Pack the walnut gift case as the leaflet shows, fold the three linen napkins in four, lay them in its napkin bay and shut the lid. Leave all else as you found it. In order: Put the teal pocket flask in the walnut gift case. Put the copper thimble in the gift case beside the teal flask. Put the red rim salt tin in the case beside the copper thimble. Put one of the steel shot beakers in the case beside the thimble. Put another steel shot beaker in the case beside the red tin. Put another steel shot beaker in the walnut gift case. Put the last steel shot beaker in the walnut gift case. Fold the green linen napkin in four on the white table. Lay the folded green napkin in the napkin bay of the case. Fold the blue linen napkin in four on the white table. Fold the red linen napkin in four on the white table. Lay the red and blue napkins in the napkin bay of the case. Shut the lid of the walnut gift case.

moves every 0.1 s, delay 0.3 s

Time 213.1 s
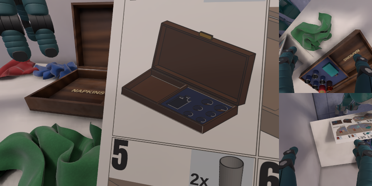C528 R608431246500600501404500530126t500425646i512574647m488574647e594403179 L463503295500600500443500582126t500575645i512426647m488426646e388450287 E517529

hold
L500500500
hold
E502501
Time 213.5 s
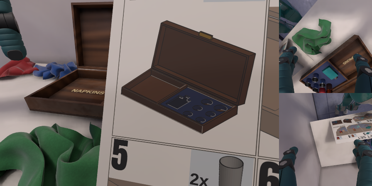C528 R608431246500600501404500530126t500425646i512574647m488574647e594403179 L460503293500600500443500582126t500575645i512426647m488426646e386449285 E517529

E519510
E548525
E579540
E596548
E591546
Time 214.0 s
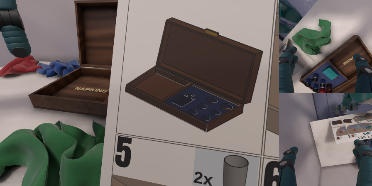C529 R609431244500600501405500531126t500425646i512574647m488574647e593403177 L461503294500600500444500583126t500575645i512426647m488426646e387449287 E521531

E566533
hold
hold
hold
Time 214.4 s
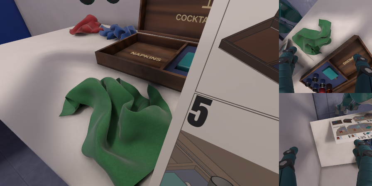C539 R609432205500600501421500562126t500425646i512574647m488574647e572404147 L488504301500600500476500597126t500575645i512426647m488426646e415450320 E543542

hold
hold
hold
hold
hold
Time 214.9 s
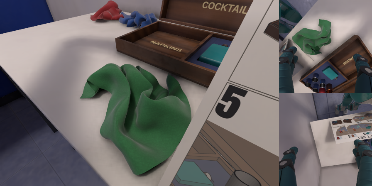C543 R603426194500600501431500572126t500425646i512574647m488574647e557398142 L496498307500600500490500600126t500575645i512426647m488426646e428444336 E546543

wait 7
L500500500500501500500t500498500i500502500m500503500
L501500501500503499500t500489500i500510500m500511500
L502501501500506498500t500488500i500512500m500513500
L504502501500509498500t500489500i500510499m500512500
L505503502500513497500t500492500i500510499m500512500
L506503502500516496500t500494500i500511500m500512500e497500499
L506504503500517496500t500495500i500512500m500512500e496500499
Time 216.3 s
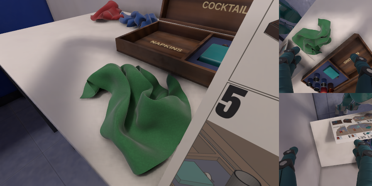C543 R603426194500600501431500572126t500425646i512574647m488574647e557398142 L497498308502600500497500600110t500564646i512437647m488438647e427445337 E546543

L507504503499518496500t500494500i500512500m500512500
L507504503499518496500t500493500i500512500m500512500
L507504503499518496500t500492500i500512500m500512500
L507504503498519496500t500491500i500512500m500511500
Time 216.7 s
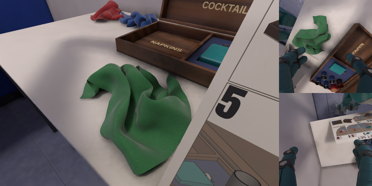C543 R603426194500600501431500572126t500425646i512574647m488574647e557398142 L500500309507600499520500598088t500556646i512450647m488452647e426445336 E546543

L507504503498519496500t500491500i500506500m500505500
L507504503498519496500t500491500i500505500m500504500
L507504503498518496500t500491500i500504500
L507504503497518496500t500500499i500501500m500501500
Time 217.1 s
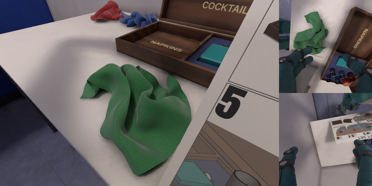C543 R603426194500600501431500572126t500425646i512574647m488574647e557398142 L503501310511599493547500588064t500546646i512464647m488466647e425448337 E546543

L507504503497519497500t500497499i500505499m500505499
L507504503497519497500t500496500i500502500m500501500
L507505503497519497500i500501500
L508505503497519497500t500495500
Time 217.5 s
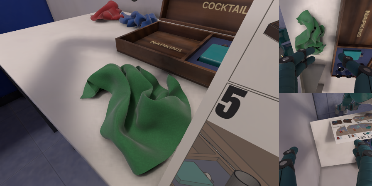C543 R603426194500600501431500572126t500425646i512574647m488574647e557398142 L506503311514598486569500572055t500539645i512468647m488468647e426451337 E546543

L508504503496518498500t500498500i500502500m500502500
L508504504496518498500t500494499i500505499m500505499
L508504504496519498500t500498500i500499500m500499500
L508504503496519498500m500498500e514506503
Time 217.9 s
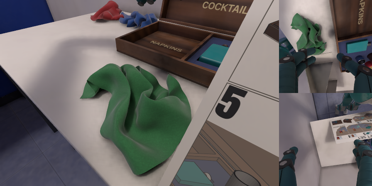C543 R603426194500600501431500572126t500425646i512574647m488574647e557398142 L510505312513597477587500549047t500534645i512470646m488469647e429454338 E546543

L508504503496519499500
L508504503496518499500t500501500
L508504503496518499500
L507505503496519500500
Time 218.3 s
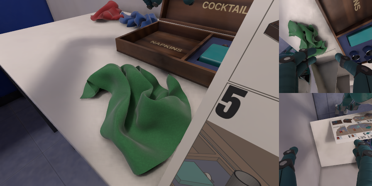C543 R603426194500600501431500572126t500425646i512574647m488574647e558398142 L513507313508595468597500523044t500531645i512470646m488470646e435458340 E546543

L508506502496519500500
L507510500496517500500
L506516497497515500500
L502523492498511500500
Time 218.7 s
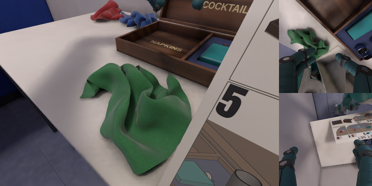C543 R603426194500600501431500572126t500425646i512574647m488574647e557398142 L516508314498592462600500495046t500532645i512469646m488470646e444462340 E546543

L499526489499506500500
L497526489
L498523490
L499516492
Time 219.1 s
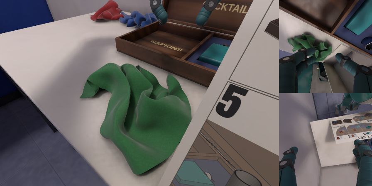C543 R603426194500600501431500572126t500425646i512574647m488574647e558398142 L518516312490591459597500476046t500532645i512469646m488469646e448467340 E546543

L499509495
L499504498
hold
hold
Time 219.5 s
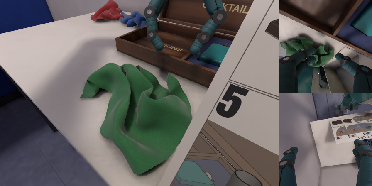C543 R603426194500600501431500572126t500425646i512574647m488574647e558398142 L517524308490591459597500475046t500532645i512469646m488469646e448471340 E546543

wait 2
L500501500499501501500t500495500i500505500m500504500
L500502500498502501500
L500504499497503501500t500499500i500501500m500501500
L499505499496504501500t500496499i500503499m500503499
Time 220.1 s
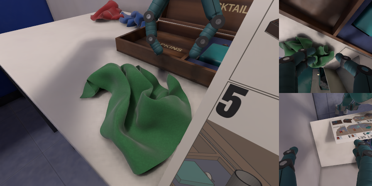C543 R603426194500600501431500572126t500425646i512574647m488574647e558398142 L517525308490591459597500475046t500532645i512469646m488470646e448471340 E546543

L499506499495505501500t500499500i500501500m500502500
L499506499495505501500t500496500i500503500m500502500
L499506499495505502500t500493498i500505499m500505499
L499506499495506502500t500501500i500500501m500500501
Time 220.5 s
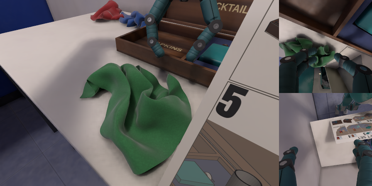C543 R603426194500600501431500572126t500425646i512574647m488574647e558398142 L516527308486588455595500470037t500527645i512473646m488473646e450473339 E546543

L499507498495506502500t500503501m500499501
L499508498496504502500
L498509496498503501500i500499500
L497510494499502500500
